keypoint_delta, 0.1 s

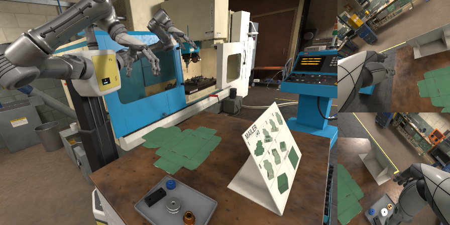R -109 70 631, 0 100 0, 95 0 -32, 104, tips 9 -10 133, 25 112 135, 7 113 135, -11 113 131. L 69 6 1073, 0 100 0, -95 0 32, 51, tips 25 -83 120, 28 -148 113, 5 -153 122, -16 -142 118. Base. Camera 1404, -3 36 93, 100 9 0

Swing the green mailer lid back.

R499500499500500500500500500 L499500499514499496487499505t505480482i501494492m499491491r497489491 B500500500
